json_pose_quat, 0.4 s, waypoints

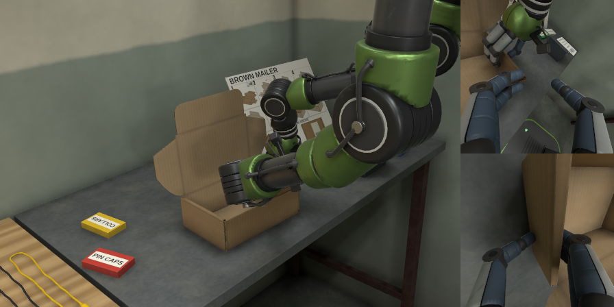R 497 -125 31, 13 37 -92, 16 91 39, 4, tips 0 -10 142, 12 11 144, -12 11 144. L 379 -73 123, 26 -86 -44, -81 -44 38, 45, tips 0 31 145, 12 -30 147, -12 -30 147. Base. Camera -101 785 575, 57 -73 -38, -80 -60 -5
{"right": {"position": [0.497, -0.125, 0.031], "rotation": [0.049, 0.093, 0.975, 0.195], "gripper": 0.004, "thumb": [0.000, -0.010, 0.142], "index": [0.012, 0.011, 0.144], "middle": [-0.012, 0.011, 0.144]}, "left": {"position": [0.379, -0.073, 0.123], "rotation": [0.400, 0.775, -0.346, 0.345], "gripper": 0.045, "thumb": [0.000, 0.031, 0.145], "index": [0.012, -0.030, 0.147], "middle": [-0.012, -0.030, 0.147]}, "base": [0.000, 0.000, 0.000]}

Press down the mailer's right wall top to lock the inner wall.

{"right": {"position": [0.495, -0.126, 0.028], "rotation": [0.045, 0.094, 0.975, 0.196], "gripper": 0.000, "thumb": [0.000, 0.001, 0.138], "index": [0.012, -0.005, 0.135], "middle": [-0.012, -0.007, 0.136]}, "left": {"position": [0.387, -0.088, 0.121], "rotation": [0.400, 0.775, -0.347, 0.345], "gripper": 0.044, "thumb": [0.000, 0.032, 0.145]}}
